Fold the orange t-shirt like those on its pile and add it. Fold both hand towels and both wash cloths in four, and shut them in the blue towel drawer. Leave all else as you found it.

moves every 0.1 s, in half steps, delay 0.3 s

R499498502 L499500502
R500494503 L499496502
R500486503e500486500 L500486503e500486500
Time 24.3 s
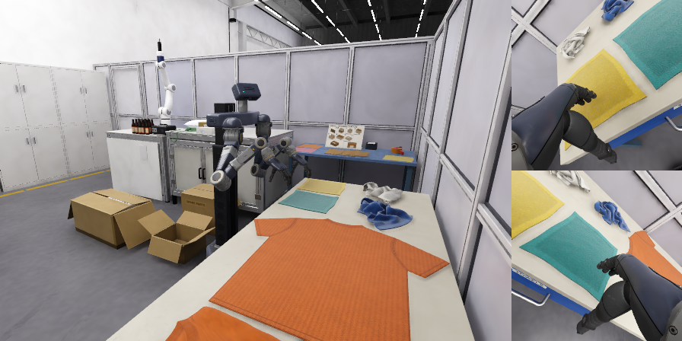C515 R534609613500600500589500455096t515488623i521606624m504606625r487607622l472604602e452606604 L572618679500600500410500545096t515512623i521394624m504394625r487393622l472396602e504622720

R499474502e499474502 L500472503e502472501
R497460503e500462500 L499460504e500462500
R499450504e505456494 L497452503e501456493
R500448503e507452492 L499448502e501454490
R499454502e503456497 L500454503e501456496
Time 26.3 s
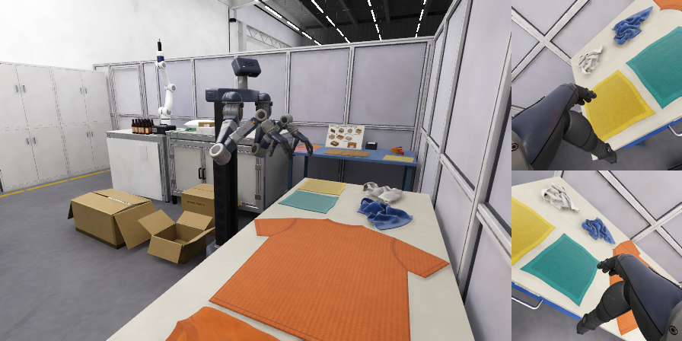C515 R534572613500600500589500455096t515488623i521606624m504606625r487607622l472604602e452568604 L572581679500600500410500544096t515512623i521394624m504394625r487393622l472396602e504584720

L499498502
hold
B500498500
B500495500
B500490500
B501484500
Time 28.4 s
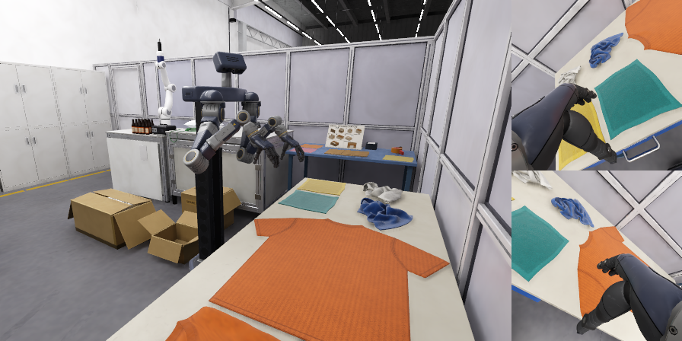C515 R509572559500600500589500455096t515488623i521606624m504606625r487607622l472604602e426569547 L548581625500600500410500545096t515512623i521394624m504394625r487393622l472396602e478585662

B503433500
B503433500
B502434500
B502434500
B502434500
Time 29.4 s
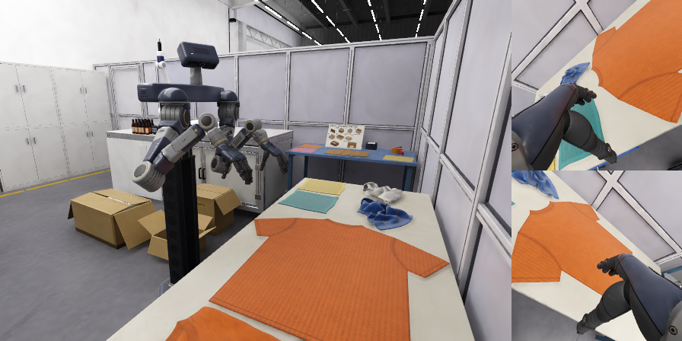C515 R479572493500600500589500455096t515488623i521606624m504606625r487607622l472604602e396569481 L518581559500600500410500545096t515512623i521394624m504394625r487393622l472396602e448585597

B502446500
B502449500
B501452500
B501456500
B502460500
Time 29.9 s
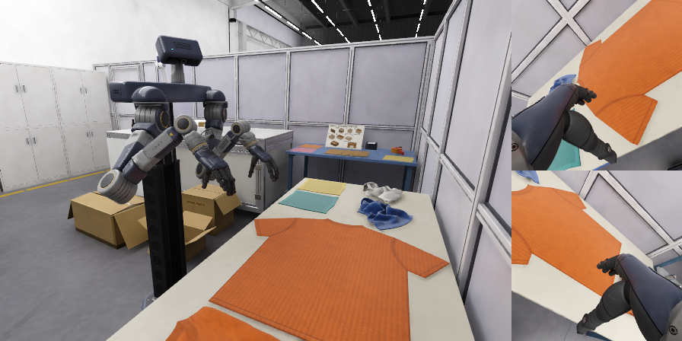C515 R466572464500600501589500455096t515488623i521606624m504606625r487607622l472604602e384569453 L505581530500600500410500545096t515512623i521394624m504394625r487393622l472396602e436585569

B502464500
B501469500
B501473500
B501478500
B501482500
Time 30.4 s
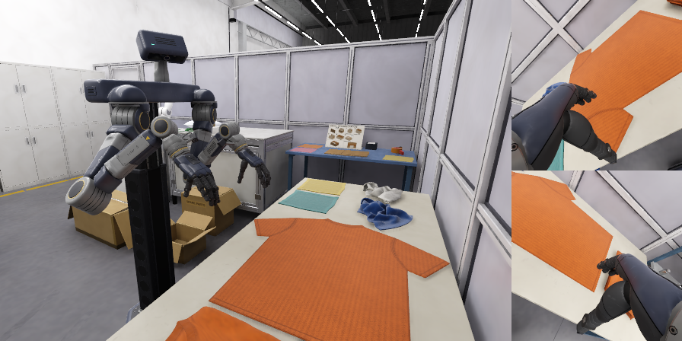C515 R457572443500600501589500455096t515488623i521606624m504606625r487607622l472604602e375569434 L496581509500600500410500545096t515512623i521394624m504394625r487393622l472396602e427585549

B500487500
B500492500
hold
hold
hold
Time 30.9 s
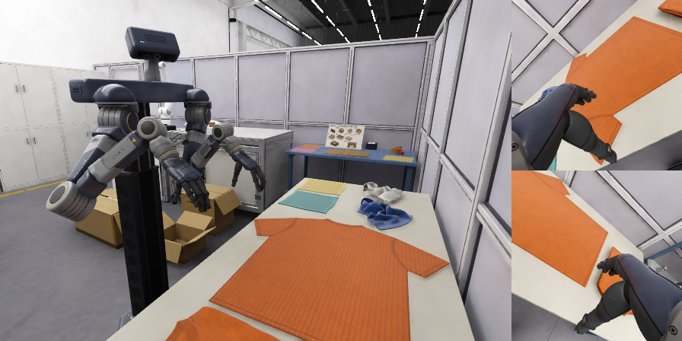C515 R453572434500600501589500455096t515488623i521606624m504606625r487607622l472604602e371569426 L491581500500600500410500545096t515512623i521394624m504394625r487393622l472396602e423585541

E510497
E534489
E562480
E580474
E578476
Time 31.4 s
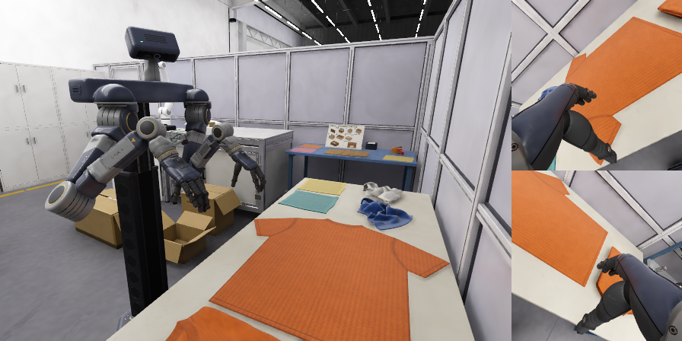C515 R453572434500600500589500455096t515488623i521606624m504606625r487607622l472604602e371569426 L491581500500600500410500545096t515512623i521394624m504394625r487393622l472396602e423585541

E554483
hold
hold
hold
hold
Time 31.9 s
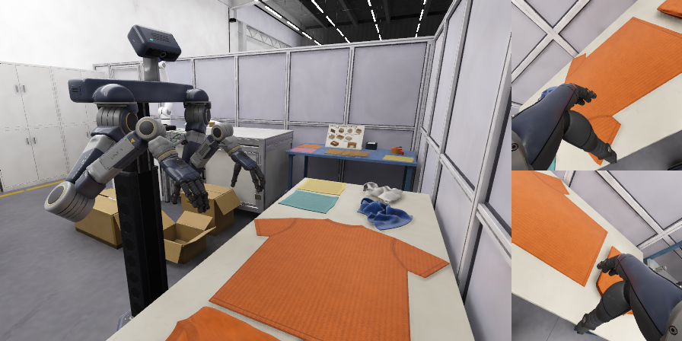C515 R453572434500600500589500455096t515488623i521606624m504606625r487607622l472604602e371569426 L491581500500600500410500545096t515512623i521394624m504394625r487393622l472396602e423585541

hold
hold
R516514488t500503501i500497501m500497500r500497500l500498501 L510506524t500497501i500503501m500503500r500503500l500502501
R532530471t500511501i500489501m500488500r500488500l500491504 L521514547t500489501i500511501m500512500r500512500l500509504
R538536468t500512501i500489501m500488500r500488500 L525520555t500488501i500511501m500512500r500512500
R536536469t500512500i500488500m500488500r500489500 L524522553t500488500i500512500m500512500r500512500
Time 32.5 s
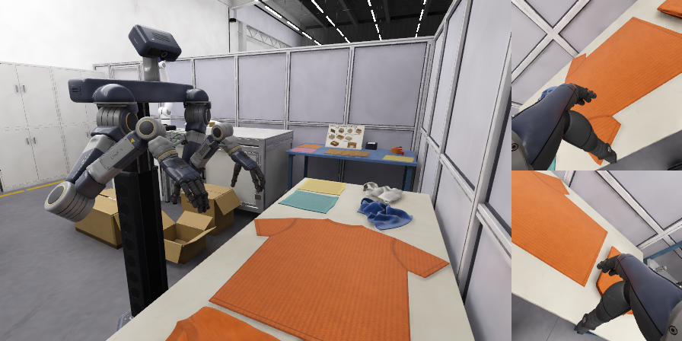C515 R454573433500600500589500455096t515488623i521605624m504606625r487606622l472604603e371569426 L492581502500600500411500545096t515512623i521395624m504394625r487394622l472396603e424585542

R534538470t500511500i500489500m500488500r500488500l501493503 L520524550t500489500i500511500m500512500r500512500l501507503
R530540471t500512500i500489500m500488500r500488500l501486503 L519526547t500488500i500511500m500512500r500512500l501514503
R530540474t500512500i500489500m500488500r500488500e504504504 L519530542t500488500i500511500m500512500r500512500
R528540475t500506500i500499500m500499500r500496500l500494501e505504502 L518532540t500494500i500501500m500501500r500504500l500506501
R527542478t501517498i500493499m500497499r500496500l500497500e506506504 L517534538t501483498i500507499m500503499r500504500l500503500
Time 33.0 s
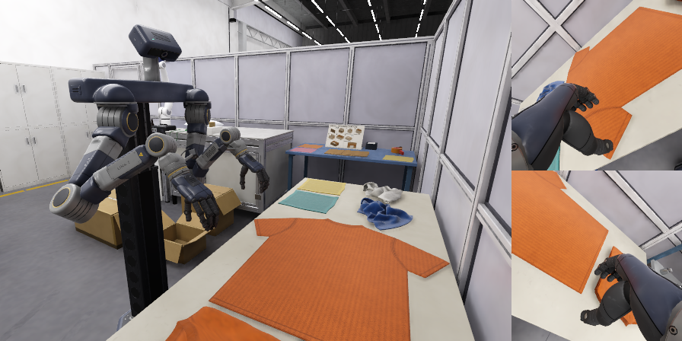C515 R464584423499600501590501455063t515508625i521585626m504585625r488586622l473589608e373571428 L499588515500600500411500545063t515492625i521415626m504415625r488414622l473411608e426589553

R526544480t500499500i500499500m500499500e506508508 L515536535t500501500i500501500m500501500
R522546482t501512498i500490499m500493499e507508510 L513536531t501488498i500510499m500507499
R519546484t499495500i500499500m500498500e504510509 L510538529t499505500i500501500m500502500
R517546485t500497500e506510508 L508540525
R518548487e507510510 L509542522t499507501
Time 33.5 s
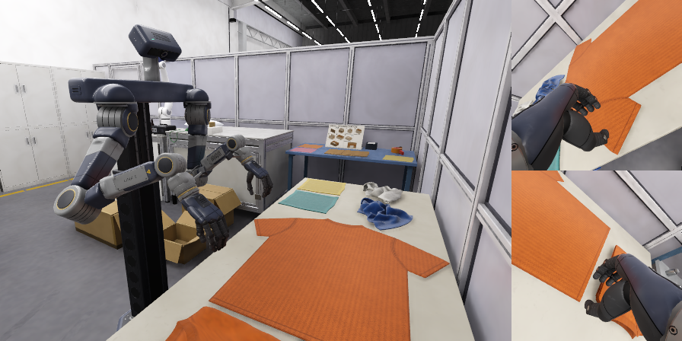C515 R472597417499600501590501455044t515519624i521577625m504579625r488579622l473581609e375573429 L503597525500600500410500545043t515481624i521423625m504421625r488421622l473419609e427592568

R517550489e507510510 L507548519
R515552490i500501500e507508510 L506552517i500499500
R513554489e506510513 L506556517
R512556492e506510513 L505558515
R511558495e508510512 L504560512
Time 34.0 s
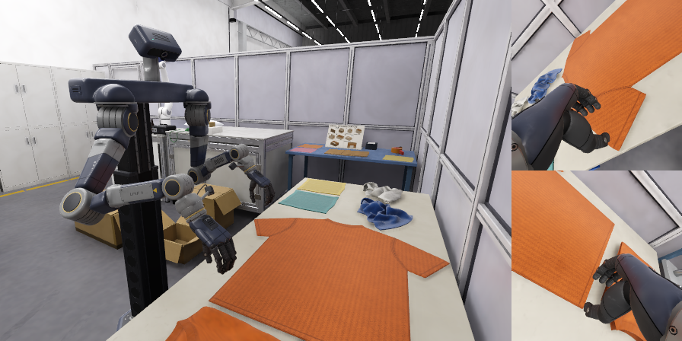C515 R477611413499600501589501455046t515517624i521577625m504578625r488578622l473580609e377575432 L506610530500600501411500545047t515484624i521423625m504422625r488422622l473419609e428591587

R508554494e507508510 L503558510
R504532498 L501536506
R500508500
R498498501
hold
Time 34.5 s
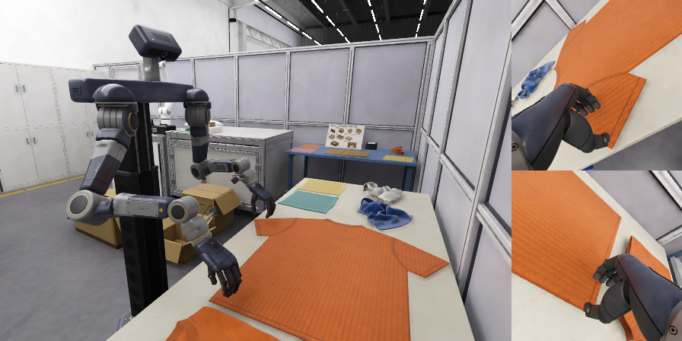C515 R480624411499600501589501455046t515517624i521577625m504578625r488578622l473580609e379577434 L507625533500600500410500545047t515485624i521423625m504422625r488422622l473419609e428588597

hold
L499500503
hold
R498496501
hold
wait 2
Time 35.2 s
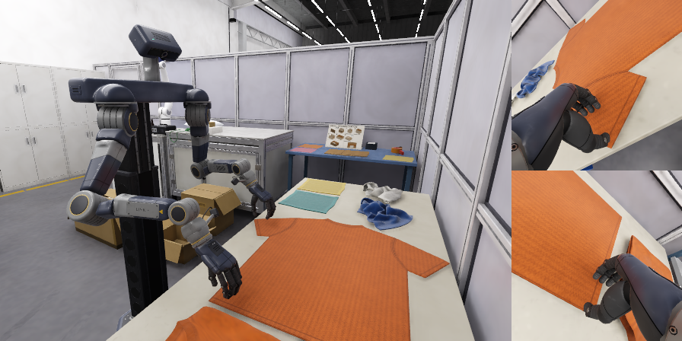C515 R480624411500600500589500455046t515517624i521577625m504578625r488578622l473580609e379577434 L507625533500600500410500545047t515485624i521423625m504422625r488422622l473419609e428588597

R498508501 L501506502
R501516502 L502516504
R502518504 L503520505
R502516504 L503518505
R501510502
L499502503
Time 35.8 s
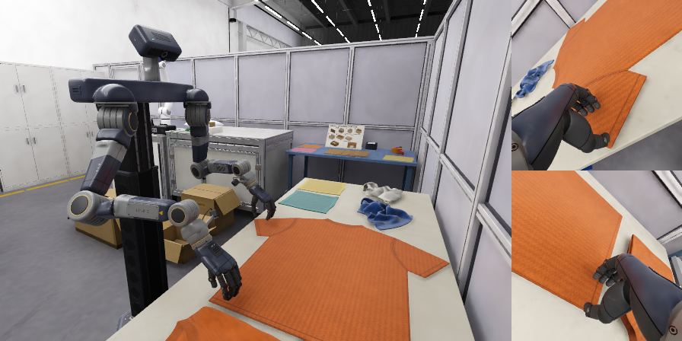C515 R480627411500600500589500455046t515517624i521577625m504578625r488578622l473580609e379578435 L508627533500600500410500545047t515485624i521423625m504422625r488422622l473419609e428587598

hold
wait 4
L496498502
hold
hold
hold
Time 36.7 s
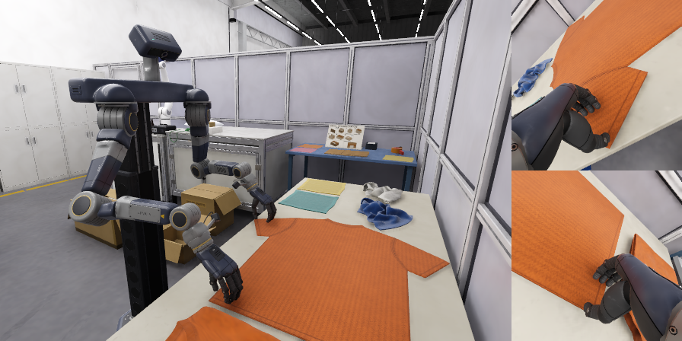C515 R480628411500600500589500455046t515517624i521577625m504578625r488578622l473580609e379578435 L508629534500600500410500545047t515485624i521423625m504422625r488422622l473419609e428587598

R498504501 L500504500
R498508501 L500508500
L498506501
hold
hold
hold
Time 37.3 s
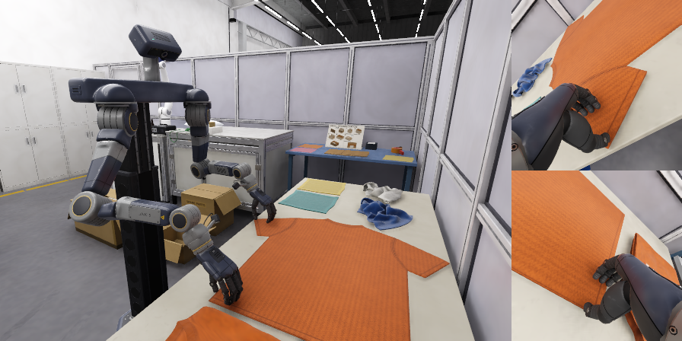C515 R480630411500600500589500455046t515517624i521577625m504578625r488578622l473580609e379578436 L508630533500600500410500545047t515485624i521423625m504422625r488422622l473419609e428587598

R498504501 L498502501
R498506501 L498506501
R499504503
L499502503
hold
Lm500500501
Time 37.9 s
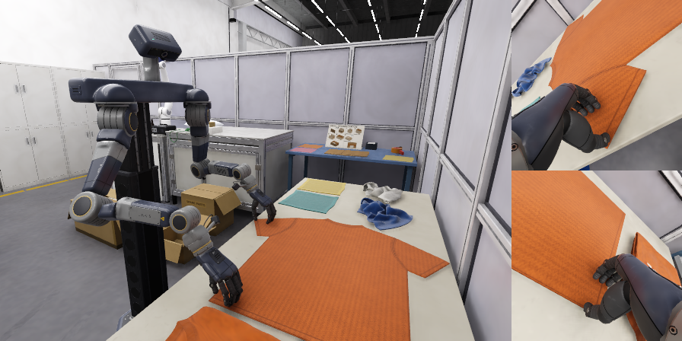C515 R480631411500600500589500455046t515517624i521577625m504578625r488578622l473580609e379579436 L508631533500600500410500545047t515485624i521423625m504422625r488422622l473419609e427587599

R500498500
R504498496499500498500m500500501 L501500502499500498500t501499500
R510498493498500496500 L504500503498500496500
R506504495 L502504504
R502508499 L499508503
R498508501 Lt500499500e505498506
Rm500501500
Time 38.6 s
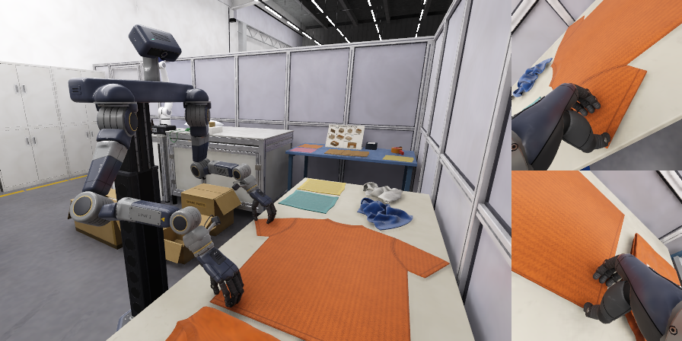C515 R482631410501600500589499455046t515517624i521577625m504578626r488578622l473580609e380578436 L509631534501600499410502545047t515484624i521423625m504422626r488422622l473419609e427587599

Rt500499501
hold
Rt500503500i500497500m500496500r500496500l500496500 Lt500496500i500504500m500505500r500504500l500504500
Rt500505500i500496500r500495500l500495500 Lr500505500l500505500
Ri500496500m500495500r500495500l500495500 Li500504500m500506500r500505500l500505500
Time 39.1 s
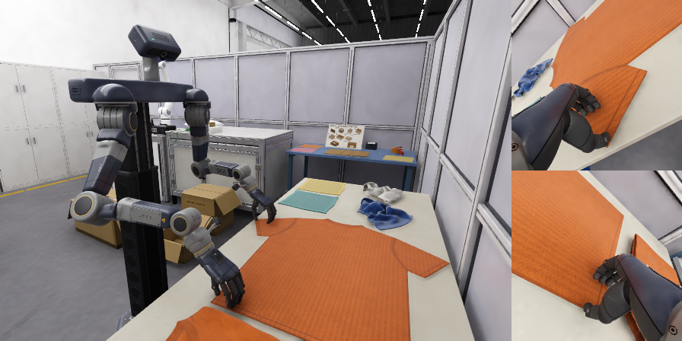C515 R482631410502600499589498455046t515516624i521577625m504577625r488578622l473580609e381578436 L508631534501600499411502545046t515484624i521422625m504422626r488422622l473419609e428587600

Ri500496500m500496500r500495500l500495500 Lt500496500i500504500m500505500r500505500l500505500
Rt500504500i500496500m500496500r500495500l500495500 L501508502t500496500i500504500m500506500r500505500l500505500
Rt500505500i500496500m500496500r500495500l500495500 Lt500496500i500504500m500506500r500505500l500505500
Ri500496500m500496500r500495500l500495500 Lt500495500i500504500m500506500r500505500l500505500
Rt500505500i500496500m500496500r500495500l500495500 Li500504500m500506500r500505500l500505500
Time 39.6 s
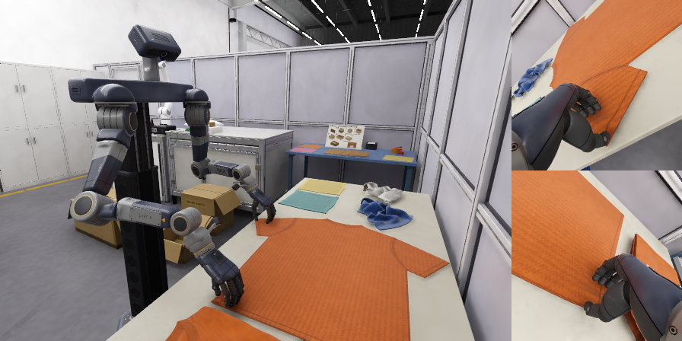C515 R482631410501600500589499455038t515519624i521572625m504572625r488572622l473574609e381578435 L508631534501600499411502545039t515482624i521428625m504428626r488428622l473426609e428587600

Rt500505500i500496500m500496500r500495500l500495500 Lt500495500i500504500m500506500r500505500l500505500
Rt500506500i500496500m500496500r500495500l500495500 Lt500495500i500504500m500506500r500505500l500505500
Ri500496500m500496500r500495500l500495500 Lt500495500i500504500m500506499r500505500l500505500
Rt500506499i500496500m500496500r500494500l500495500 Lt500494500i500504500m500506499r500505500l500505500
Rt500506499i500496500m500496500r500494500l500495500 Lt501494500i500504500m500506500r500505500l500505500
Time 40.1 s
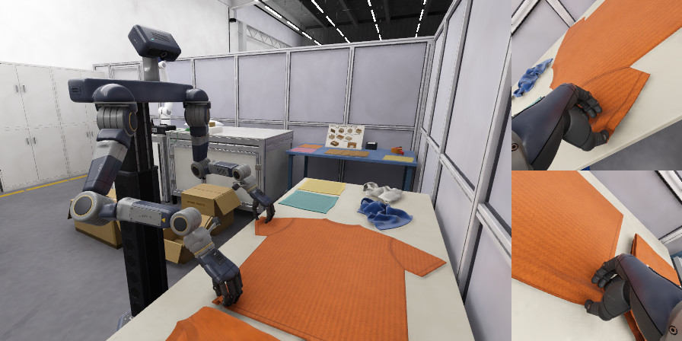C515 R482631410501600500589499455029t515523625i521566625m504566625r488564622l472566609e381578435 L508631534501600499411502545028t515479624i521434625m504436626r488436622l472434609e428587600

Rt500506500i500496500m500496500r500494500l500495500 Lt501494500i500504500r500505500l500505500
Ri500496500m500496500r500494500l500495500 Lt501494500i500505500m500505500r500505500l500505500
Rt500504500i500496500m500496500r500494500l500495500 Lt501493500i500505500m500505500r500506500l500505500
Rt500505500i500496500m500496500r500494500l500495500 Lt500493500i500505500m500505500r500506500l500505500
Rt500506500i500495500m500496500r500495499l500495500 Lt500493500i500505500m500505500r500506500l500505500
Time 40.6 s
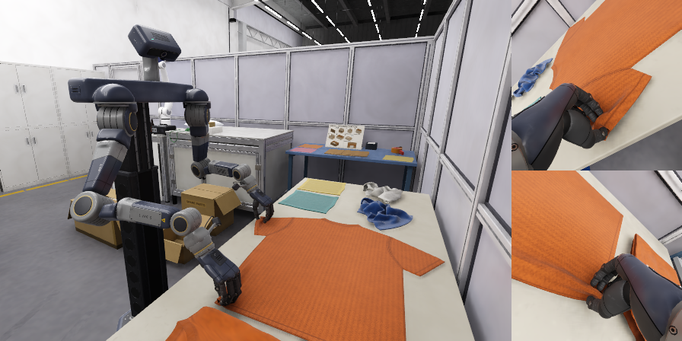C515 R482631410502600500589498455015t515530624i521560625m504560625r488555622l472558609e381578436 L509631534501600499411501545016t514473625i521440625m504444626r488444622l472442609e428587600

Ri500495500m500496500l501495500 Lt500493500i500505500m500505500l500505500
Rt500506500i500495500m500495500 Lt501493500i500506500
Rt500507500i500494500m500495500r500499500 Lt501497499i500506499
Rt500502499i500493499m500495500 Lt501495499m500502499
Ri500493498m500494500 Lt502480494i499509497m500506497
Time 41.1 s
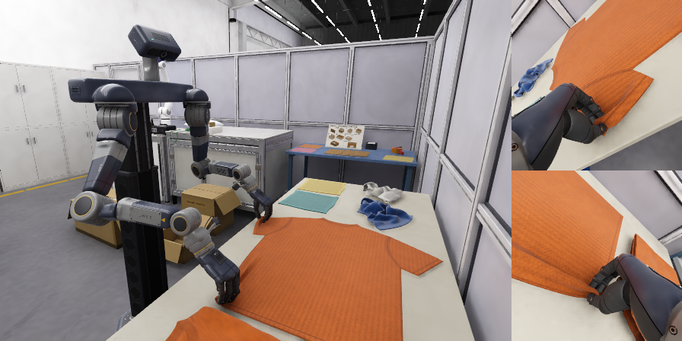C515 R482631410502600499589498455006t515534625i521555626m504555625r487548621l472550609e381578436 L509631534502600499411502545002t514466625i521446626m504451626r488452622l472450609e428587600

Rt500507498i500496499m500499499 Lt504467486i498515493m501509495
Rt502522494i499491497m500497498 Lt506458478i498520489m501512493
Rt504535486i498485493m500494496 Li498521489
Rt506542478i497479489m501490494
Ri498478489 Li498521490
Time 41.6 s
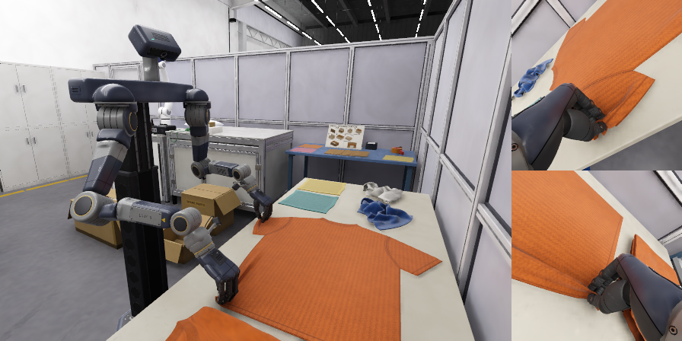C515 R482631410502600499589498455001t514535625i522551626m504550625r487547621l473549609e381578436 L509631534502600499411502545000t515464625i521449626m505451626r488453622l472451609e428587600

hold
hold
hold
hold
hold
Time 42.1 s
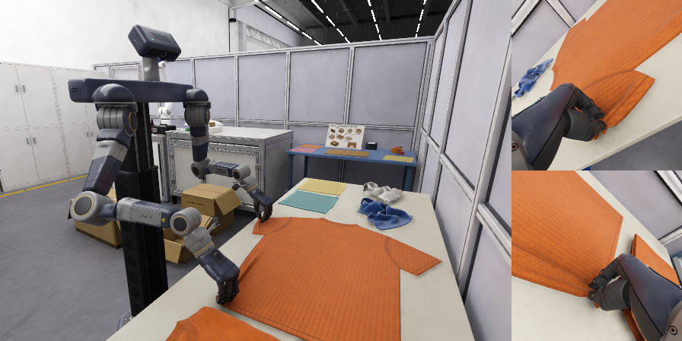C515 R482631410502600499589498455000t515539625i521552626m506552626r487547621l473549609e380578436 L509631534502600499411502545000t516463625i522449626m505451626r488453622l472451609e428587600

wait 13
R498496501 L498496501
R496484502501500502500 L496486502502500504500
R495476503501500502500 L496480502
R491478504 L491480504
R484482508e489496496 L484482508
R479486512 L479486511
R473490513 L474492515
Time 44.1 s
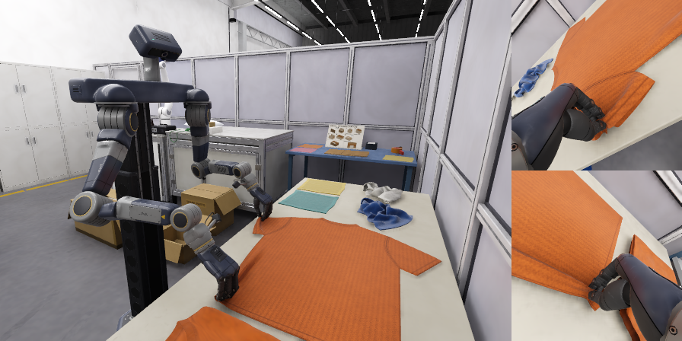C515 R481627410501600500589499455000t515539625i521552626m506553626r487547621l473549609e380578435 L508627534500600500410500545000t516462625i522449626m505451626r488453622l472451609e428587600

R472494516501500502500 L471494514
R481496512 L480498510499500503500
L491500504
hold
Rt506538479
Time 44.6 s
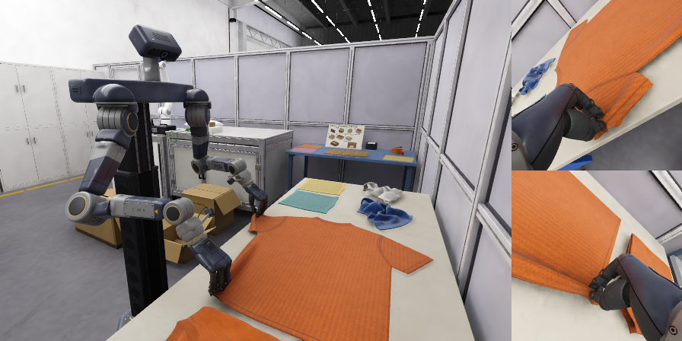C515 R475625413500600500589500455000t514540624i521552626m506553626r487547621l473549609e375579438 L502625537500600500410500545000t516462625i522449626m505451626r488453622l472451609e426583607

hold
hold
R496500502
hold
hold
R498500501
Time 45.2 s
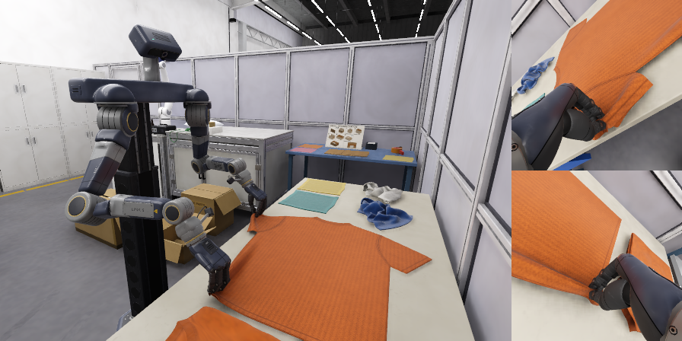C515 R475625413500600500589500455000t514540624i521552626m506553626r487547621l473549609e374579438 L502625537499600500410499545000t516462625i522449626m505451626r488453622l472451609e426583607

hold
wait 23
B497499500
B486499500
B471500500
B457501500
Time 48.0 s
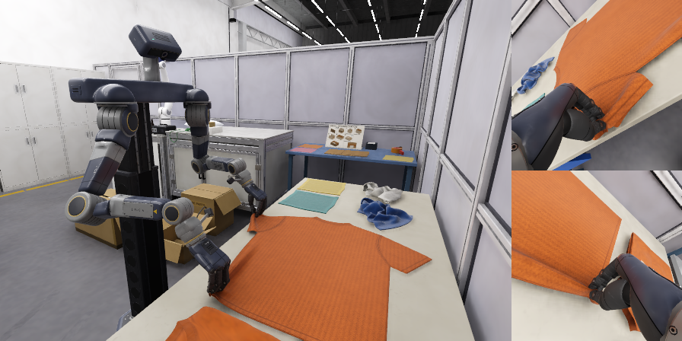C515 R475625413500600500589500455000t513541624i521552626m506553626r487547621l473549609e374579438 L502625537499600500410499545000t516462625i522449626m505451626r488453622l472451609e426583607

B448500500
B446500501
B450500501
B460500500
B473500500
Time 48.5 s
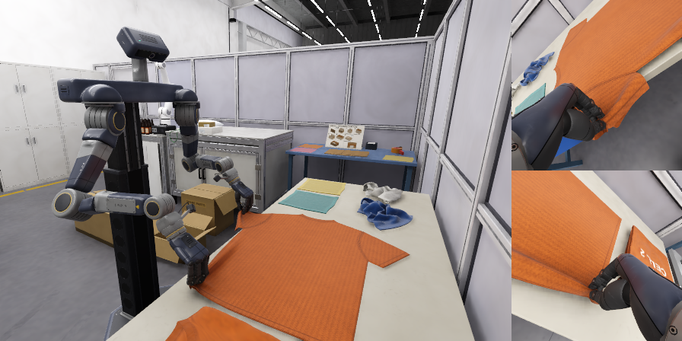C515 R453624424500600500589500455000t513541624i521552626m506553626r487547621l473549609e353580449 L480625548500600500410500544000t516462625i522449626m505451626r488453622l472451609e405583618

hold
hold
hold
hold
hold
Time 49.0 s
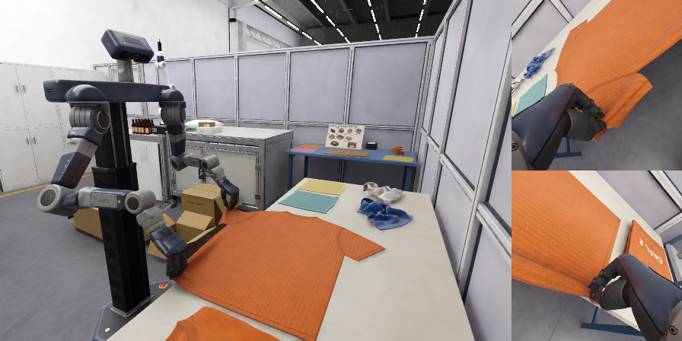C515 R443625429500600500589500455000t513541624i521552626m506553626r487547621l473549609e343579454 L469625553500600500410500544000t516462625i522449626m505451626r488453622l472451609e394583623

hold
hold
hold
hold
hold
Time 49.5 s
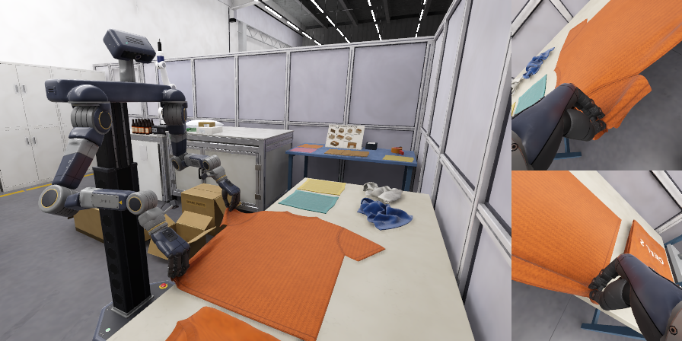C515 R443625429500600500590500455000t513541624i521552626m506553626r487547621l473549609e343579454 L470625553499600500410500544000t516462625i522449626m505451626r488453622l472451609e394583623

hold
R500496500502500504500 L504476498501500502500
R504494498504500507500 L513452494502500504500
R509494496504500509500 L520446490502502504500
R510494493505500511500 L523450488504502503500
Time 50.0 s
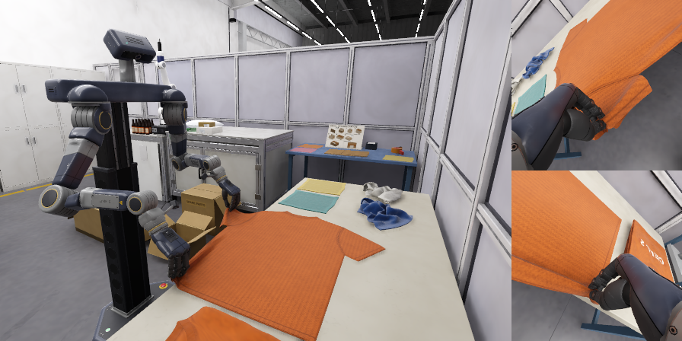C515 R443625429499600501589502455000t513541624i521552626m506553626r487547621l473549609e343579453 L471623553499600500410499544000t516462625i522449626m505451626r488453622l472451609e395584621

R509494496505500511500 L522452487504500504500
R511492495504502509500 L522456487503500505500
R513494494505502511500 L522460487503500505500e493504314
R513494494506500513500 L527462487505500506500e511484325
R514494493507500514500 L533460486504500504500e534470356
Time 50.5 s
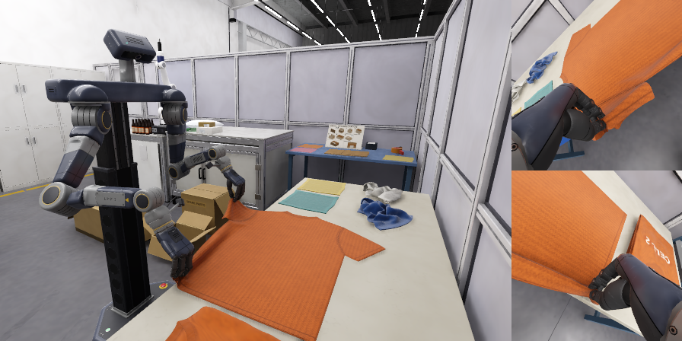C515 R446624427489599506589512455000t513541624i521552626m506553626r487547621l473549609e350575446 L477610549495600502411494545000t516462625i522449626m505451626r488453622l472451609e395592592

R518492491507500514500 L539462483503500505500
R521492492507500514500 L540466482503500505500
R519492493506500513500 L539470483504500504500
R512494496504500507500 L524480490
hold
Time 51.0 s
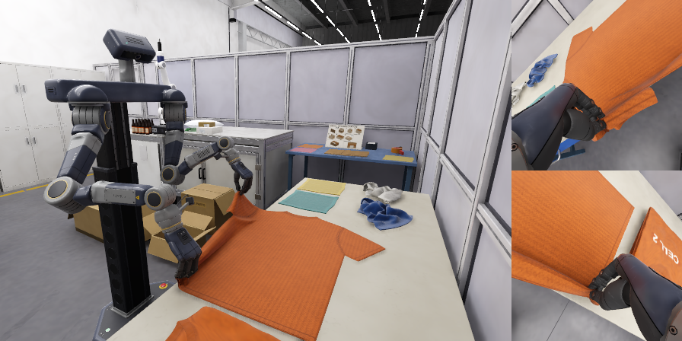C515 R450622425476596512586527456000t513541624i521552626m506553626r487547621l473549609e362568440 L486600545489599505411488544000t516462625i522449626m505451626r488453622l472451609e404584556

hold
hold
R499498503
hold
R501498502
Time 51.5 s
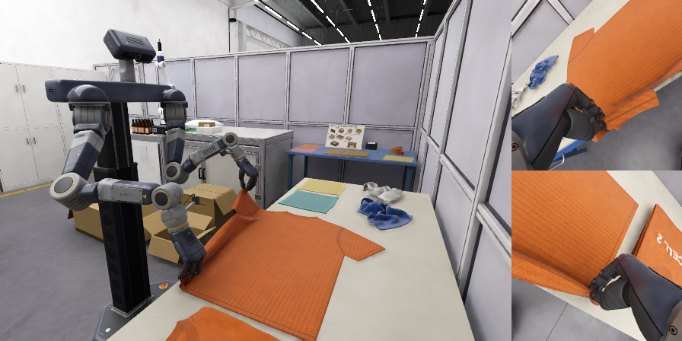C515 R452622425473595514585530457000t513541624i521552626m506553626r487547621l473549609e365566439 L489598543488599507411486544000t516462625i522449626m505451626r488453622l472451609e408582552

R502498504 L501500502
L499500503
hold
hold
hold
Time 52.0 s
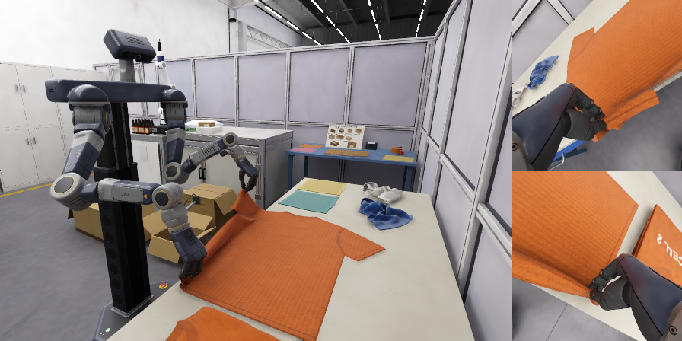C515 R452622425473595514585530457000t513541624i521552626m506553626r487547621l473549609e366566439 L489598543488599507411486544000t516462625i522449626m505451626r488453622l472451609e408582552

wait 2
R496498504 B501500500
R492498506 B503500500
R489498505 B505500500
R489500505 B506500500
R487500509 B507500500
R483498511 B509500500
R478496511 B510500500
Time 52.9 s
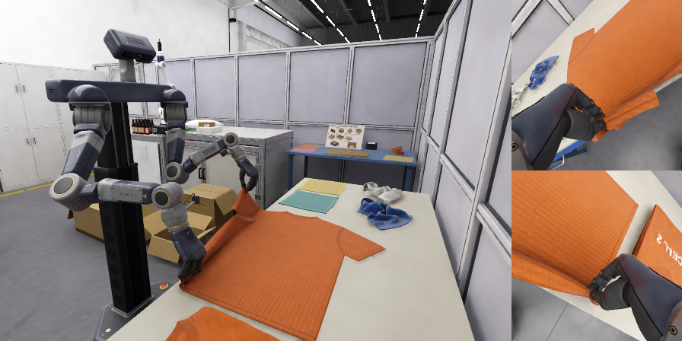C515 R452622425473595514585530457000t513541624i521552626m506553626r487547621l473549609e365566438 L491598543488599507411486544000t516462625i522449626m505451626r488453622l472451609e409582551

R478498511 B511500500
R478500513 B512500500
R476498514e480504501 B513500500
R473498513 B513500500
R471498514 B514500500
